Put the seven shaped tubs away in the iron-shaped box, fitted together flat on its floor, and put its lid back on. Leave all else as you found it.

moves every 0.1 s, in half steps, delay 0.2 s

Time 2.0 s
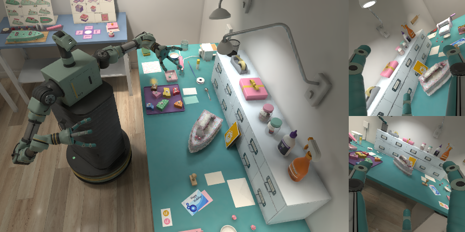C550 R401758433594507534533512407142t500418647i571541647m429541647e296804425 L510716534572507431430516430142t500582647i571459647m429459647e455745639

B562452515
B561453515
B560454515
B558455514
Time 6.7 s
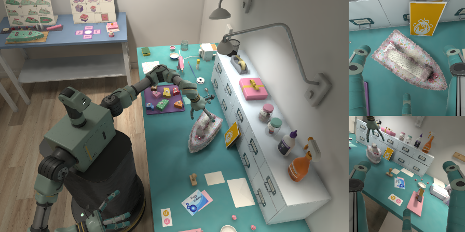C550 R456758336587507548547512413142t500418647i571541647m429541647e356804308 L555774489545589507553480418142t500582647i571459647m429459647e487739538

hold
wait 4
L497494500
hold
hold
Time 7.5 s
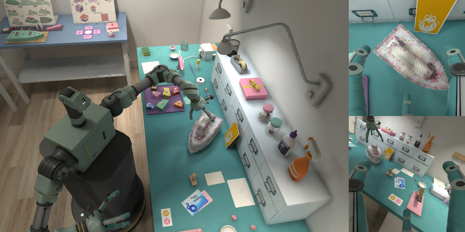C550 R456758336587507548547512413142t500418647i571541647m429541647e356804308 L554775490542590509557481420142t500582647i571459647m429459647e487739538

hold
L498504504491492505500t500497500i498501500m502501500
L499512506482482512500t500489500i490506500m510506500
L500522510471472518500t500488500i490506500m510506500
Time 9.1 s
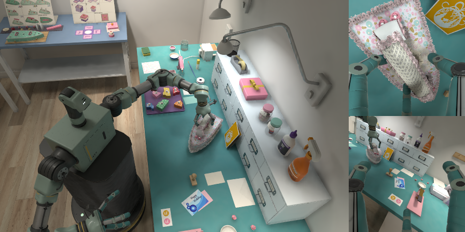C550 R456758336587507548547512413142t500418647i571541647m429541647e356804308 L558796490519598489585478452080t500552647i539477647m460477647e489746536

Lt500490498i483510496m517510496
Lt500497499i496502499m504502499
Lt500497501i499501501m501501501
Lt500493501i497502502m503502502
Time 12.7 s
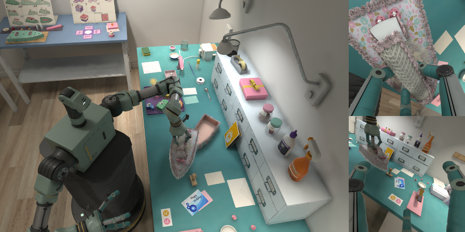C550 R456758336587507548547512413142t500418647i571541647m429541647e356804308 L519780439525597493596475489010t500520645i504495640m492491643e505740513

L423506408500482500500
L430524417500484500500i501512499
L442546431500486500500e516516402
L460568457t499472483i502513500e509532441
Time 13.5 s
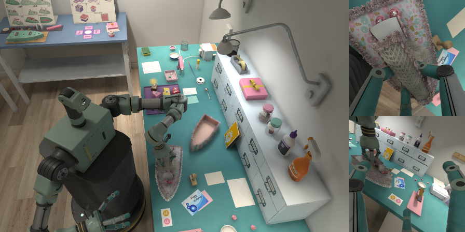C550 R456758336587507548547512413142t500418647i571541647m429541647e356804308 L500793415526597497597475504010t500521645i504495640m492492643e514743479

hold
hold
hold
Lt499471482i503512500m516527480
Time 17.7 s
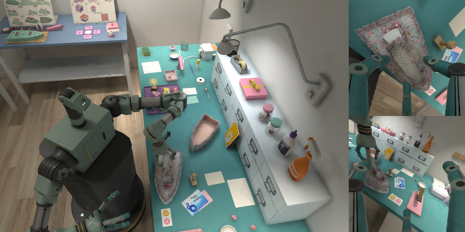C550 R456758336587507548548512413142t500418647i571541647m429541647e356804308 L499790421526597497596474494071t500544646i538478647m462479646e514741486

L596484631533556484500
L596486631533556484500
L596490628534556485500
L596494628536556487500
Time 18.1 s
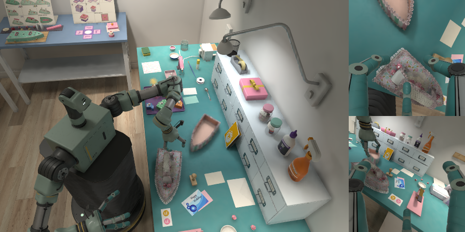C550 R456758336587507548548512413142t500418647i571541647m429541647e356804308 L515787443535594503586469460071t500544646i538478647m462479646e506734510

L597498630538556487500
L596502631541554487500
L594506629541554487500
L595508627542552489500
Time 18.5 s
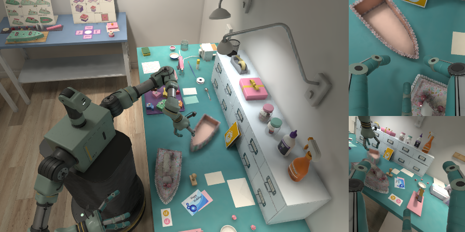C550 R456758336587507548548512413142t500418647i571541647m429541647e356804308 L532786465544589509566475429072t500544646i538478647m462479646e494734529

L586510616539546491500
L576508603535540492500
L556506578528530493500
L538502554519522495500
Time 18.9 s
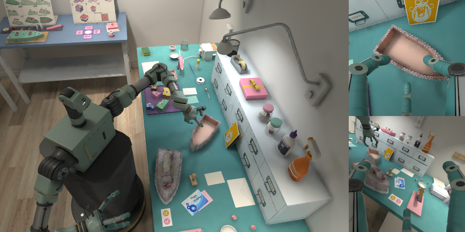C550 R456758336587507548548512413142t500418647i571541647m429541647e356804308 L549787487553584515539492408072t500544646i538478647m462479646e484738540

L520500528510512497500
hold
hold
L497496500502500499500
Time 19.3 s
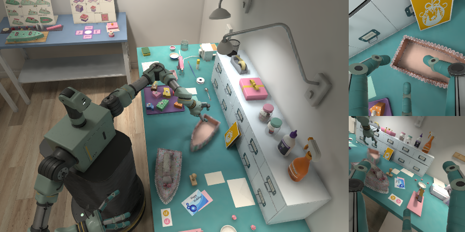C550 R456758336587507548547512413142t500418647i571541647m429541647e356804308 L557788498557580518525503403072t500544646i538478647m462479646e480741544

hold
hold
L484500513500498500500t500496500i497502500m503502500
L466502528499494498500t500488500i490506500m510506500
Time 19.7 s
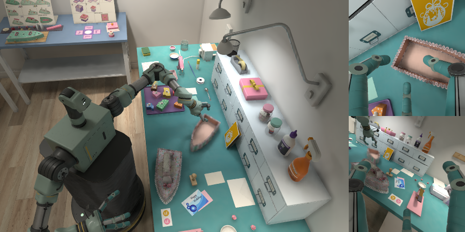C550 R456758336587507548547512413142t500418647i571541647m429541647e356804308 L557788499558580518524504403072t500544646i538478647m462479646e480741544

L439508552497488500500i490506500
L417512570497484500500t500489500i490506500m510505500
L399518585496480501500t500490500i490506500m510505500
L388522593496480501500t500494499i492505498m508504498
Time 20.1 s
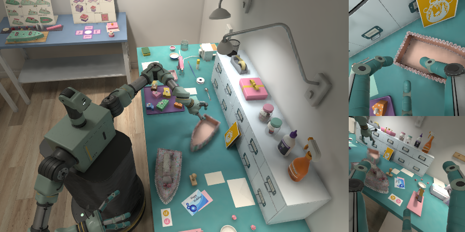C550 R456758336587507548547512413142t500418647i571541647m429541647e356804308 L553789502557580519527504404055t500534646i531482647m469483646e476742547

L383524597495478504500t500498500i498501500m501501500e378550553
L383526600498478507500t500498500i496502499m503502500
L383528597498476510500t500488496i485509493m514508494
L386530598496476511500t500498501i498501501m501501501e369516529
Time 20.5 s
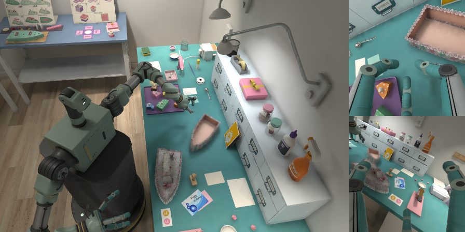C550 R456758336587507548548512413142t500418647i571541647m429541647e356804308 L534793518555580524538501408035t500526646i522487646m478487645e457750558

L392528590497476513500t500495499i494504498m506504498e380492523
L405524580497480513500t500505503i507496504m494497504
L427518562499484511500t500503501m496498502
L448510544499488508500
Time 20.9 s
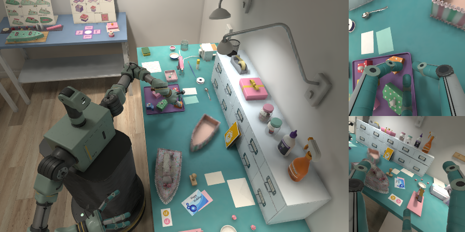C550 R456758336587507548548512413142t500418647i571541647m429541647e356804308 L515798535546584529551502414024t500521646i516491645m483490645e434754563

L472504523
L488500510
hold
hold
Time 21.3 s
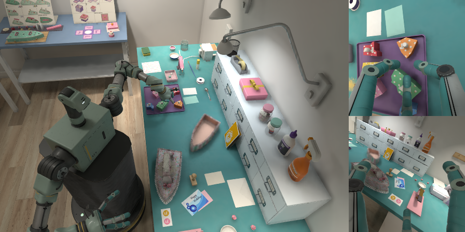C550 R456758336587507548547512413142t500418647i571541647m429541647e356804308 L504801543539587531557504418031t500524647i520488647m480489647e423753564

hold
hold
L497498500
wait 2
L508500504495500507500
L519502508489500514500
L538508518479500528500
L551512525469500538500
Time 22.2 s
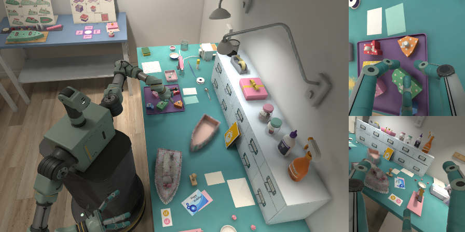C550 R456758336587507548547512413142t500418647i571541647m429541647e356804308 L504802544538587531557504418032t500524647i521488647m479488647e423753564

L564514531462500546500e604488488
L568516530461500547500
L556526524467500539500
L539536517477498526500
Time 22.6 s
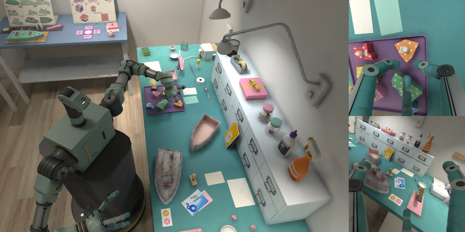C550 R456758336587507548547512413142t500418647i571541647m429541647e356804308 L511804547519597517557503418032t500524647i521488647m479488647e435750563

L519542511489498514500
L505536503
L498524501
hold
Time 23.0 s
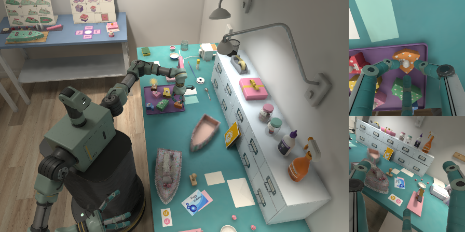C550 R457758336587507548547512413142t500418647i571541647m429541647e356804308 L519810550500600500557500418032t500524647i521488647m479488647e449749560

hold
hold
Lt500497500i497502500m503501500
Lt500489500i490506500m510505500
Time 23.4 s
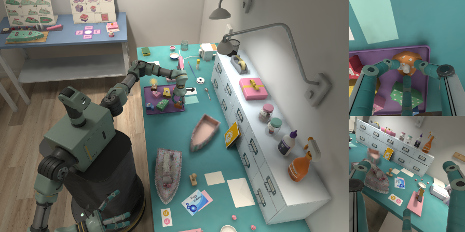C550 R456758336587507548547512413142t500418647i571541647m429541647e356804308 L519814550499600500557500418032t500524647i521488647m479488647e450749560

Lt500497499i495503498m505502498
Lt500498500i498501500m502501500
Lt500497500i498501500m502502500
Lt500492498i492504497m508505497
Lt500498500i498501500m501501500
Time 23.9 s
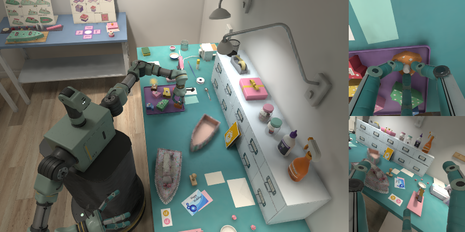C550 R456758336587507548547512413142t500418647i571541647m429541647e356804308 L519814550500600500557500418019t500519646i515492646m485491646e450749560

Lt500499499i498501499m502501499
Lt500494497i492505496m508504496
Lt500487494i485509491m516509491
L497494500
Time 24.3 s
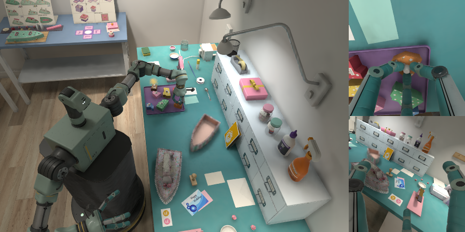C550 R456758336587507548547512413142t500418647i571541647m429541647e356804308 L519814550500600500557500418014t500515646i513493646m487493646e450749560

L497478500t500489495i486508491m514508492
L499454498i485508491
L503420487500496500500
L508396468500492500500t500489494i485509491m514509491
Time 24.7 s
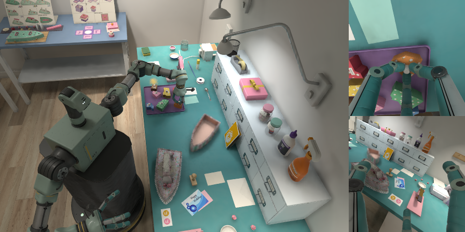C550 R456758336587507548547512413142t500418647i571541647m429541647e356804308 L519813551500600500557500418010t500513645i511494645m489494645e450749560

L522404428500478500500m515509491
L534430390500466500500t500488494i484510490m516509490
L544458361500456500500
L548472350500452500500
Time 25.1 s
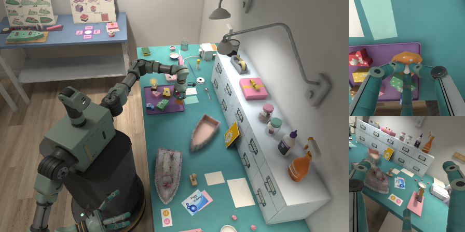C550 R456758336587507548547512413142t500418647i571541647m429541647e356804308 L521799546500600500561500421010t500513645i511493645m489494645e452746560

L547480346500450500500
L547484346500450500500
L547490346500450500500e605482426
L547496346500450500500e604484418
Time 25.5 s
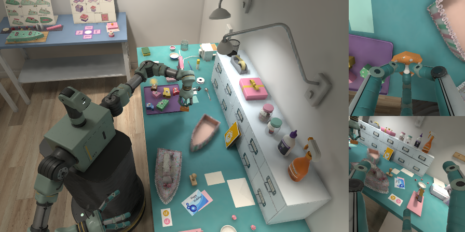C550 R457758336587507548547512413142t500418647i571541647m429541647e356804308 L529793522500600500580500440009t500513645i511494645m489494645e467744553

L549502344499450498500e602486410
L549508347499452498500
L545512358499458498500
L539514370500466500500
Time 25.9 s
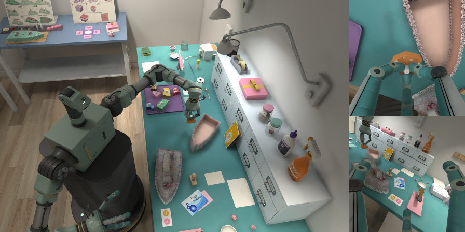C550 R456758336587507548547512413142t500418647i571541647m429541647e356804308 L538792495500600500594501466009t500513645i511494645m489494645e485741540

L529516399500476500500
L522516428
L511512463
L505504483
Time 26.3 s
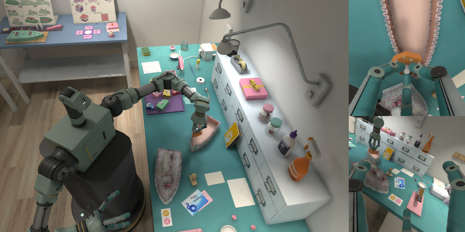C550 R456758336587507548547512413142t500418647i571541647m429541647e356804308 L546795472499600501599501487009t500513645i511494645m489494645e499742524

hold
L497498500499500498500
hold
hold
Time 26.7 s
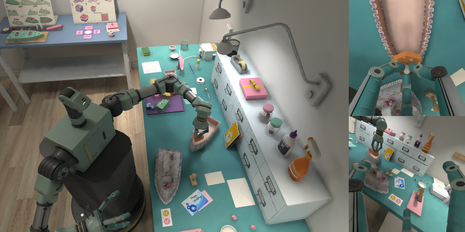C550 R456758336587507548547512413142t500418647i571541647m429541647e356804308 L548797467499600500599501489009t500513645i511494645m489494645e502743520

L505506506490500510500
L510516512484500521500
L510526512485498520500
L504530505
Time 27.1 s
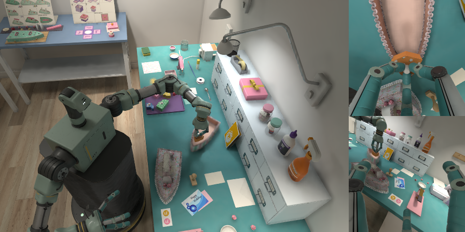C550 R456758336587507548547512413142t500418647i571541647m429541647e356804308 L548797467499600499599501489009t500513645i511494645m489494645e501743520

L495530494497500503500
L490530488t500488493i484509490m515510490
L488532489
L490536490
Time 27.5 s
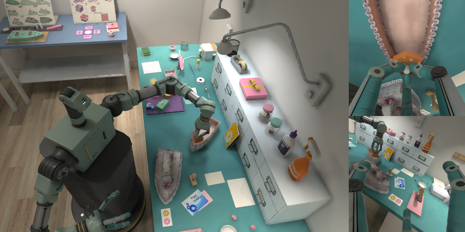C550 R457758336587507548547512413142t500418647i571541647m429541647e356804308 L549802468490599492599509490009t500513645i511494645m489494645e502746519

L491538495
L492536493
L492528496
L496518498
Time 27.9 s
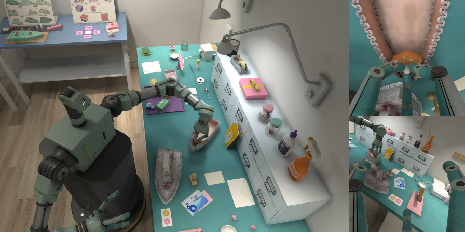C550 R456758336587507548547512413142t500418647i571541647m429541647e356804308 L548809466490599492599509489009t500513645i511494645m489494645e502749519

L497508500
hold
hold
hold
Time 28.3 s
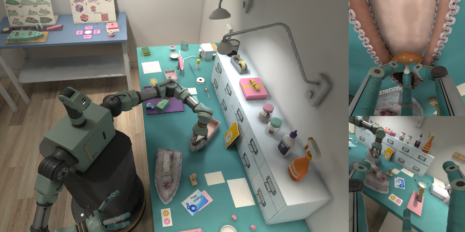C550 R456758336587507548547512413142t500418647i571541647m429541647e356804308 L547813466490599492599509489009t500513645i511494645m489494645e502751519

Lt500494497i492505496m508505496
Lt500500501i499500500m501500500
Lt500501500i501499500m499499500
Lt500502500i502499500m498499500
Lt500503499i502499499m498499499
